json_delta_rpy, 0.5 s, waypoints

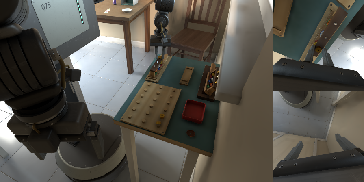R 480 -369 273, 0 0 -100, 88 47 0, 110. L 375 366 72, 0 0 -100, -93 -37 0, 27. Camera 696 -455 588, -39 64 -66, 88 48 -5

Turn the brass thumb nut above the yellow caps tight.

{"right": {"position": {"x": -0.9, "y": 0.1, "z": 0.2}}, "left": {"position": {"x": 0.8, "y": -0.4, "z": 0.8}, "rotation": {"roll": 0.0, "pitch": 0.0, "yaw": 70.5}}}
